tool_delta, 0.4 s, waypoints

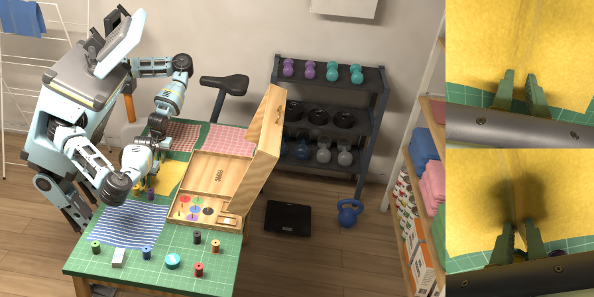R -273 1267 1524, 0 100 2, 97 0 -23, 17. L -233 1267 1702, 1 100 0, -97 1 23, 17. Base. Camera 1280, 3 57 82, 100 -4 0

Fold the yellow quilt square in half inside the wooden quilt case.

R499499503501499500493 L499499501500500499491
